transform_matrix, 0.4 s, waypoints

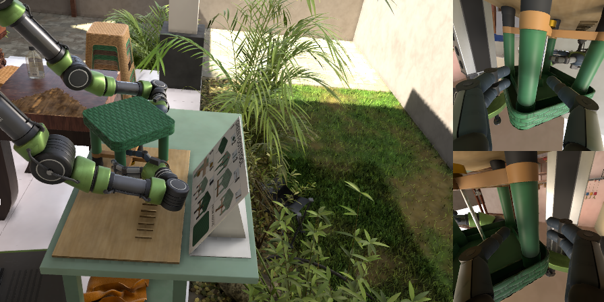R 456 -43 137, -84 54 1, -54 -84 -1, 60, tips 0 -40 146, 12 37 147, -12 38 147. L 510 199 138, -58 -82 -3, 82 -58 0, 60, tips 0 39 145, 12 -38 146, -12 -38 147. Base. Camera 512 -1179 950, 20 81 -56, 98 -17 10
right matrix: -0.002 -0.537 -0.844 0.456 0.011 -0.844 0.537 -0.043 -1.000 -0.008 0.007 0.137; gripper: 0.060; thumb: 0.000 -0.040 0.146; index: 0.012 0.037 0.147; middle: -0.012 0.038 0.147
left matrix: 0.020 0.817 -0.576 0.510 0.024 -0.577 -0.817 0.199 -1.000 0.002 -0.031 0.138; gripper: 0.060; thumb: 0.000 0.039 0.145; index: 0.012 -0.038 0.146; middle: -0.012 -0.038 0.147
base: 0.000 0.000 0.000

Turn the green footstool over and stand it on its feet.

right matrix: 0.040 -0.573 -0.818 0.496 -0.002 -0.819 0.574 -0.062 -0.999 -0.022 -0.034 0.151; index: 0.012 0.038 0.147
left matrix: 0.052 0.856 -0.514 0.539 0.052 -0.517 -0.855 0.238 -0.997 0.018 -0.072 0.152
